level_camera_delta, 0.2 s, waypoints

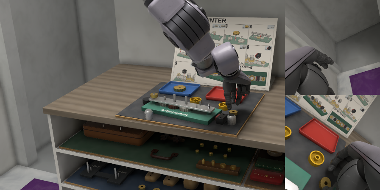R 272 544 1284, 0 100 0, 55 0 84, 32, tips 15 22 124, 23 70 126, 5 69 125, -12 41 59, -27 39 54. L -716 370 1670, 0 100 0, -11 0 -99, 96, tips 15 12 123, 26 -105 124, 5 -106 125, -16 -106 122, -40 -102 103. Base. Camera 599, -2 36 93, 100 7 0

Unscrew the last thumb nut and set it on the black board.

R469479512500530500514t500494500i501507499m500508500r500499505l500499504 L500500500500500500500 B500500500
